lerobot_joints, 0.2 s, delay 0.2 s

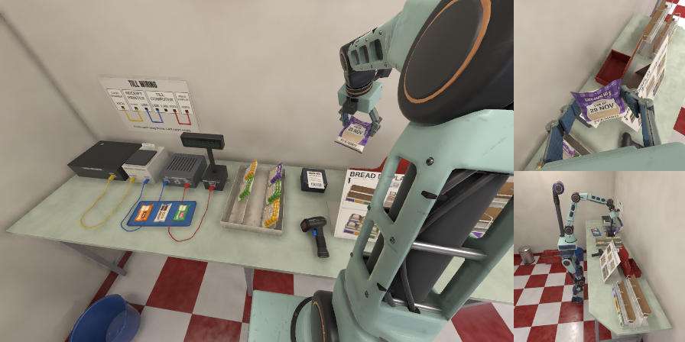R joints 0 14 -5 91 -29 53 53, 595 -156 412, 36 -43 -83, -71 -70 6, 89. Torso joints 436. Base. Camera 2 144 726, 71 8 -70, 12 -99 0
{"j1.pos": 0.3, "j2.pos": 13.9, "j3.pos": -4.7, "j4.pos": 91.3, "j5.pos": -28.8, "j6.pos": 53.4, "j7.pos": 52.6, "grip.pos": 65, "t1.pos": 436.0, "forward.pos": 0.0, "left.pos": 0.0, "turn_left.pos": 0.0}

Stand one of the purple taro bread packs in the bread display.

{"j1.pos": 0.4, "j2.pos": 14.0, "j3.pos": -4.7, "j4.pos": 91.2, "j5.pos": -28.6, "j6.pos": 53.3, "j7.pos": 52.4, "grip.pos": 64, "t1.pos": 436.0, "forward.pos": -1.0, "left.pos": -5.6, "turn_left.pos": 0.0}
